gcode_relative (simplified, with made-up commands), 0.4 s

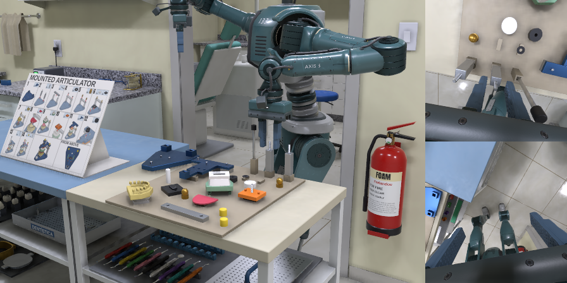R 398 -124 1192, 0 0 -100, 0 -100 0, 110. L 166 421 966, 0 -1 -100, 77 -64 0, 30. Base. Camera 416 1707 1332, -7 -96 -26, -100 8 -2

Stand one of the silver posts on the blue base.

T2 G91 G1 X-0.1 Y-0.1 Z-15.3
